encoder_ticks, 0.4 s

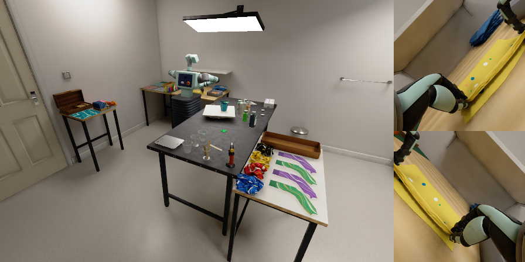R joints 84 27 -98 110 43 -102 144, 479 24 807, 33 5 -94, 93 12 34, 0, tips 12 29 105, 18 39 105, 4 41 105. L joints 73 73 -104 129 12 -74 134, 472 230 806, 33 -3 -94, -94 8 -34, 0, tips 13 -33 105, 18 -42 105, 4 -39 106. Torso joints 209. Base. Camera -2154 -1458 1615, 76 46 -45, 52 -86 0
3002,2357,928,3296,2535,887,3686,0,12,29,105,18,39,105,4,41,105,2883,2882,870,3515,2187,1211,3571,0,13,-33,105,18,-42,105,4,-39,106,209,0,0,2048

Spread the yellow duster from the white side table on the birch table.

2998,2357,927,3298,2533,884,3688,0,16,59,90,15,22,95,4,31,100,2879,2883,870,3516,2182,1210,3572,0,16,-62,90,15,-24,96,5,-29,99,209,0,0,2048
